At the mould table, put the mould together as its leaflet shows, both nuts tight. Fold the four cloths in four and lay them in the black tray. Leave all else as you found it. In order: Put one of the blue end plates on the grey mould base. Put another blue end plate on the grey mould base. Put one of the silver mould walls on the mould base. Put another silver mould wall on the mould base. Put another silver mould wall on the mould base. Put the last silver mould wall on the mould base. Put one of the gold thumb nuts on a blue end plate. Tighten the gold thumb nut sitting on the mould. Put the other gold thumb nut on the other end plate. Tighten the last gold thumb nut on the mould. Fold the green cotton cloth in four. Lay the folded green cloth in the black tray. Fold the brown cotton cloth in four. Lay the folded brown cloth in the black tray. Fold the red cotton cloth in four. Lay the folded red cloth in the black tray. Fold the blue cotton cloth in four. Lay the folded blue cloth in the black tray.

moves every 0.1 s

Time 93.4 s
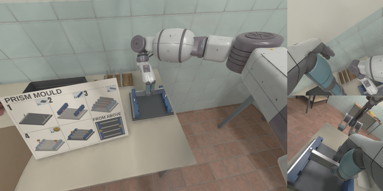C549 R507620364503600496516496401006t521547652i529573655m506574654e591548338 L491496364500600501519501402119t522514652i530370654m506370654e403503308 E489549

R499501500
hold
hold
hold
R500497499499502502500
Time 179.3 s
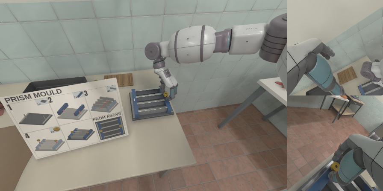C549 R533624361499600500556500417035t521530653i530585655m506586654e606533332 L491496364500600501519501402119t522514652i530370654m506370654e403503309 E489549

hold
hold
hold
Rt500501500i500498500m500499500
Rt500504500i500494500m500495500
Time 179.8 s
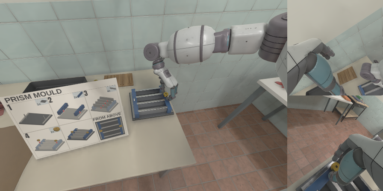C549 R533624361500600500559500419034t521530653i530585655m506585654e605533332 L491496364500600501519501402119t522514652i530370654m506370654e403503309 E489549

hold
Rt500504500i500494500m500495500
Rt500504500i500494500m500495500
Rt500499500i500494500m500495500
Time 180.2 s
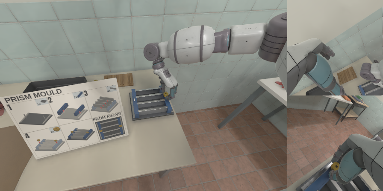C549 R533624361500600500559500419024t521534653i530578655m506579654e605533332 L491496364500600501519501402119t522514652i530370654m506370654e403503309 E489549

Ri500499499m500495500
Ri500500499m500495500
Rt500507499i500494499m500499500
Rt501517496i500487497m500497498
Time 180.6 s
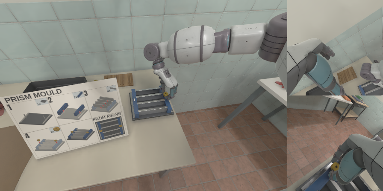C549 R533624361500600500559500419023t521533653i530577655m506576655e605533332 L491496364500600501519501402119t522514652i530370654m506370654e403503309 E489549

Rt502525493i499482494m501494496
Rt502519495i499486495m501494497
hold
R499500500t502520494i500485495m500493497
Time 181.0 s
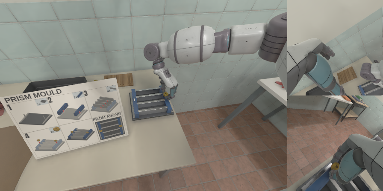C549 R533624361500600500559500419020t521535653i530575655m506576654e605533332 L491496364500600501519501402119t522514652i530370654m506370654e403503309 E489549

Rt502523493i500483494
Rt503526492i499482493m500492497
hold
hold
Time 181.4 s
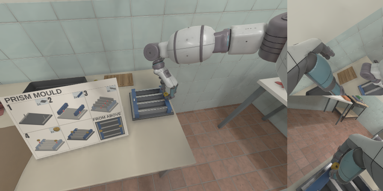C549 R533624361500600500559500419019t521536653i530575655m506576654e605533332 L491496364500600501519501402119t522514652i530370654m506370654e403503309 E489549

R499500500500505500500e500498500
R499500499500512500500e502499499
R499500499500518500500
R499500499500521500500
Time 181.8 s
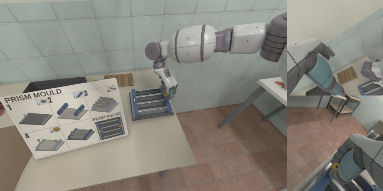C549 R533624361500600500547500412019t521536653i529574655m506576654e606533332 L491496364500600501519501402119t522514652i530370654m506370654e403503309 E489549

R499500499500525500500
R499500499499528501500e514504493
R499500499500532501500
R499500499500534501500
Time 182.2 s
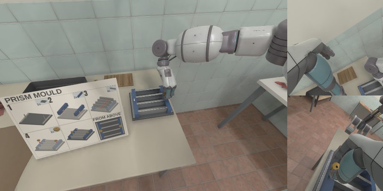C549 R533624361500600500511500401018t521536653i529574654m506576654e612535329 L491496364500600501519501402119t522514652i530370654m506370654e403503309 E489549

R498500499500534500500e524503486
R498500499500534501500
R498500499500534501500e525500484
R499500499500535501500
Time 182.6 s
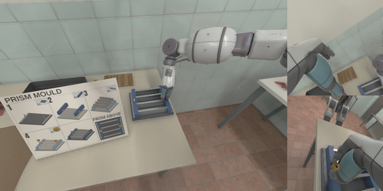C549 R533624361501600500465501407018t522536653i529574654m506576654e621536323 L491496364500600501519501402119t522514652i530370654m506370654e403503309 E489549

R498500499500535501500
R498500499500534501500e529501478
R498500499500534501500
R498500500500534501500e525497478
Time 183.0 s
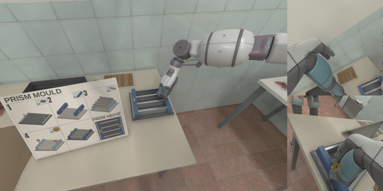C549 R533624360501600500425501434018t522536653i529574654m506575654e632536315 L491496363500600501519501402119t522514652i530370654m506370654e403503309 E489549

R498500500500534501500
R498500500500534501500
R499500500501534501500e524495476
R499500500501534501500
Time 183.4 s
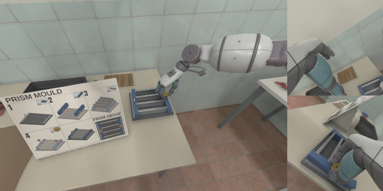C549 R532625360501600500403501476018t522536653i529574654m506575654e641535306 L491496364500600501519501402119t522514652i530370654m506370654e403504309 E489549

R498500500501534501500
R498500500500534500500e513489484
R499500500500531500500
R499500500500529500500
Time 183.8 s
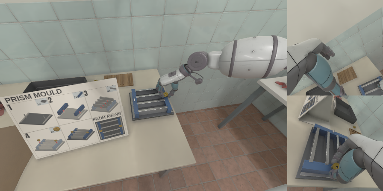C549 R532624360501600500402501522018t522536653i529573654m506576654e647530300 L491496364500600501519501402119t522514652i530370654m506370654e403503309 E489549

R499500500500528500500e508501490
R499500500500527500500e510514489
R499500500501527500500e509523490
R500500500501529500500e507523492
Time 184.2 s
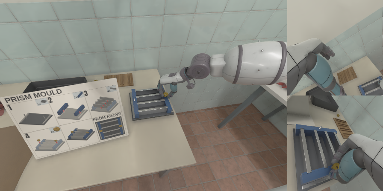C549 R531624360500600499417500556018t521536653i529573654m505576654e650534296 L491496364500600501519501402119t522514652i530370654m506370654e403503309 E489549

R500500500501532499500
R500500500500534499500
R500500500500534499500
R500500500501535499500
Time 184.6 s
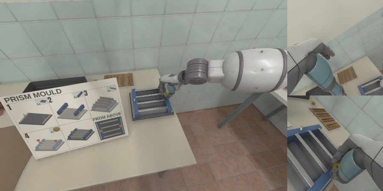C549 R531624360499600499450500587018t520537653i529573654m505577654e650539296 L491496363500600501519501402119t522514652i530370654m506370654e404503308 E489549

R501500500501535499500e484506519
R501500500500535499500
R501500500500535499500
R501500500500534498500e473505528
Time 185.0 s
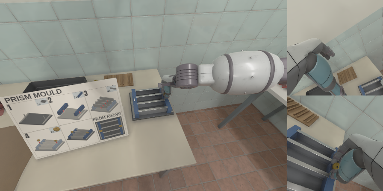C549 R531624361498600500496500600018t520537653i529573654m505577654e643542304 L491496364500600501519501402119t522514652i530370654m506370654e404503308 E489549

R501500500499534498500
R501500500499532498500
R501500499499529498500e473500525
R501500499499525498500
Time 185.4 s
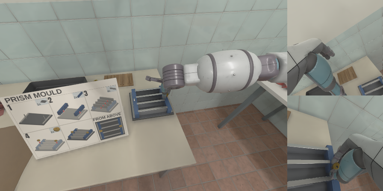C549 R531624362498600501538500592018t521537653i529573654m505577654e633544314 L491496364500600501519501402119t522514652i530370654m506370654e403503308 E489549

R501500499499521498500e476497519
R501500498499517498500
R501500498499514498500
hold
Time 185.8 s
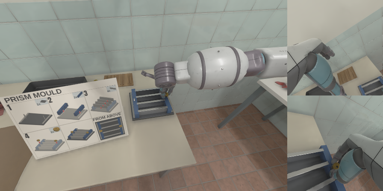C549 R531624362499600501560500580018t521537653i529573654m505577654e626544319 L491496364500600501519501402119t522514652i530370654m506370654e403503308 E489549

hold
R500500498499501499500
hold
hold
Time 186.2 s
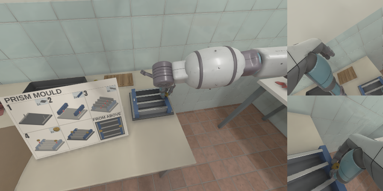C549 R531624362499600501563500578018t521537653i529573654m505577654e625544320 L491496364500600501519501402119t522514652i530370654m506370654e403503308 E489549

Rt502514496i500490497m500495498
Rt500501500i500499500m500499500
Rt500499500i500501500m500501500
R501500498
Rt500499500i500500499m500500499
Ri500500499m500501500
Rt500495500i500503500m500504500
Rt500494500i500510500m501507500
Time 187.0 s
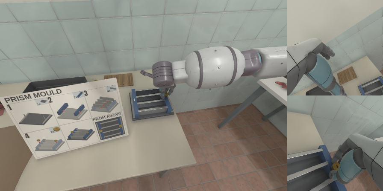C549 R532624362500600500563500578027t520533653i530578654m505581655e625544320 L491496364500600501519501402119t522514652i530370654m506370654e403503309 E489549

Rt501495500i500511500
Rt501499500i500507500m500503500
R500500500i500501500
hold
Rt500501500
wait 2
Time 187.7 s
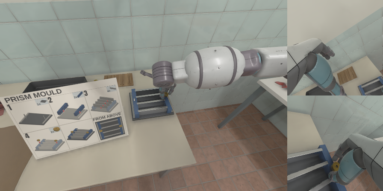C549 R532624362500600500563500578035t521531653i530586654m505586655e625544320 L491496364500600501519501402119t522514652i530370654m506370654e403503309 E489549

R500500500500492500500
R500500500500484500500
R500500499500476500500
R500500498500471501500e526492479
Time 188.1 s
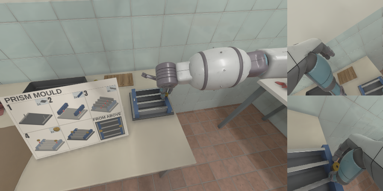C549 R531624361501600500547500588035t521531653i530586654m505586655e630544317 L491496364500600501519501402119t522514652i530370654m506370654e404503309 E489549

R500500498500465501500
R500499498500461501500
R500500498500457501500e534493466
R500499499500455502500
